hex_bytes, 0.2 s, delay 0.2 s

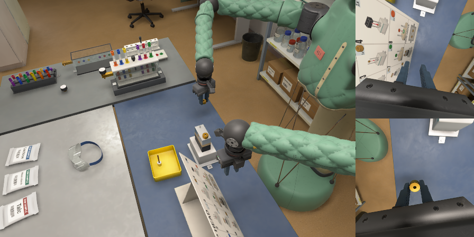R 77 925 987, -1 100 0, -82 -1 -57, 25. L 143 825 506, 0 100 0, 94 0 33, 29. Camera 1863, -5 73 68, 100 6 0

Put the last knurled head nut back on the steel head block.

90D9666A780680162ED038027FF800800800801BD8
